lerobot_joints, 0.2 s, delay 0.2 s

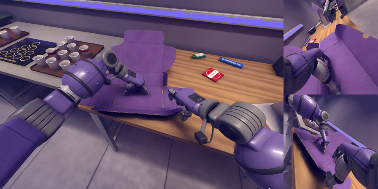R joints 31 39 -16 138 27 -63 17, 450 -126 84, 31 16 -94, 84 42 35, 32, tips 16 15 108, 16 80 109, 6 43 76, -10 40 66. L joints 83 18 -48 65 77 -73 -60, 587 27 11, 5 -1 -100, -5 100 -2, 78, tips 15 18 120, 15 -107 123, 6 -44 74, -10 -40 66. Torso joints 379. Base. Head 0 49. Camera 179 1 474, 65 0 -76, 0 -100 0
{"right_j1.pos": 30.8, "right_j2.pos": 38.6, "right_j3.pos": -15.9, "right_j4.pos": 138.4, "right_j5.pos": 27.1, "right_j6.pos": -63.5, "right_j7.pos": 17.2, "right_grip.pos": 33, "right_thumb_x.pos": 16.3, "right_thumb_y.pos": 15.2, "right_thumb_z.pos": 107.9, "right_index_x.pos": 15.9, "right_index_y.pos": 80.1, "right_index_z.pos": 108.8, "right_middle_x.pos": 6.0, "right_middle_y.pos": 43.4, "right_middle_z.pos": 75.6, "right_ring_x.pos": -9.7, "right_ring_y.pos": 40.1, "right_ring_z.pos": 66.4, "left_j1.pos": 83.0, "left_j2.pos": 17.6, "left_j3.pos": -48.3, "left_j4.pos": 64.8, "left_j5.pos": 76.5, "left_j6.pos": -73.3, "left_j7.pos": -59.8, "left_grip.pos": 81, "left_thumb_x.pos": 14.9, "left_thumb_y.pos": 17.6, "left_thumb_z.pos": 119.8, "left_index_x.pos": 15.5, "left_index_y.pos": -107.0, "left_index_z.pos": 123.2, "left_middle_x.pos": 6.1, "left_middle_y.pos": -43.6, "left_middle_z.pos": 74.3, "left_ring_x.pos": -10.0, "left_ring_y.pos": -40.2, "left_ring_z.pos": 66.2, "t1.pos": 378.6, "forward.pos": 0.0, "left.pos": 0.0, "turn_left.pos": 0.0, "pan.pos": 0.1, "tilt.pos": 49.3}

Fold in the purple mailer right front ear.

{"right_j1.pos": 30.9, "right_j2.pos": 38.7, "right_j3.pos": -15.9, "right_j4.pos": 138.2, "right_j5.pos": 27.2, "right_j6.pos": -63.5, "right_j7.pos": 17.2, "right_grip.pos": 100, "right_thumb_x.pos": 13.3, "right_thumb_y.pos": -36.4, "right_thumb_z.pos": 106.5, "right_index_x.pos": 20.6, "right_index_y.pos": 126.4, "right_index_z.pos": 108.3, "right_middle_x.pos": 4.2, "right_middle_y.pos": 129.8, "right_middle_z.pos": 107.9, "right_ring_x.pos": -13.9, "right_ring_y.pos": 128.3, "right_ring_z.pos": 105.5, "left_j1.pos": 82.6, "left_j2.pos": 17.0, "left_j3.pos": -49.1, "left_j4.pos": 63.7, "left_j5.pos": 76.2, "left_j6.pos": -73.4, "left_j7.pos": -60.3, "left_grip.pos": 83, "left_thumb_x.pos": 17.9, "left_thumb_y.pos": 17.6, "left_thumb_z.pos": 119.8, "left_index_x.pos": 22.1, "left_index_y.pos": -113.4, "left_index_z.pos": 120.5, "left_middle_x.pos": 6.1, "left_middle_y.pos": -43.5, "left_middle_z.pos": 74.5, "left_ring_x.pos": -10.0, "left_ring_y.pos": -40.2, "left_ring_z.pos": 65.5, "t1.pos": 378.2, "forward.pos": 0.1, "left.pos": 0.0, "turn_left.pos": 0.0, "pan.pos": 0.2, "tilt.pos": 49.3}
